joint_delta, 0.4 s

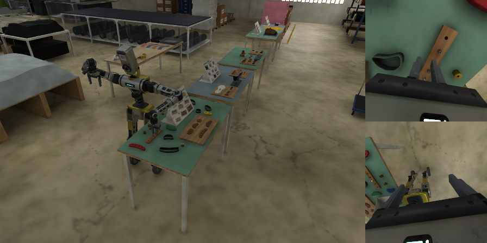R joints 128 47 -85 101 -55 115 -116, 348 -206 450, 0 0 -100, 0 -100 0, 110. L joints 83 88 -106 116 -100 70 39, 321 404 70, -1 0 -100, 17 -99 0, 24. Torso joints 486. Base. Camera 1741 1389 1313, -75 -37 -54, -45 89 1

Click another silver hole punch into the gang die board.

R500500500500501500500500 L480416504477486484719500 B500500500
